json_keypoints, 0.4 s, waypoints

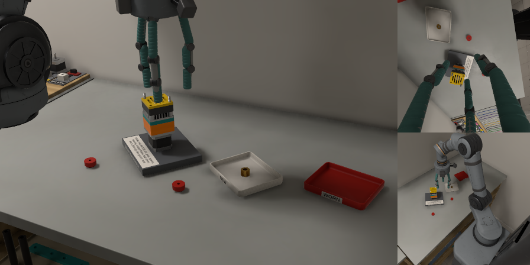R 524 -116 187, 0 -1 -100, -96 -28 0, 74. Base. Camera -217 -584 535, 78 42 -46, 46 -89 -3
{"arm": {"points": [524.2, -114.7, 306.6, 569.1, -102.7, 186.5, 479.1, -128.9, 186.7]}, "base": [0.0, 0.0, 0.000]}

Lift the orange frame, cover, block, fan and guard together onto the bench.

{"arm": {"points": [575.2, -63.4, 300.3, 621.0, -58.6, 180.0, 527.8, -69.8, 180.7]}, "base": [0.0, 0.1, 0.000]}
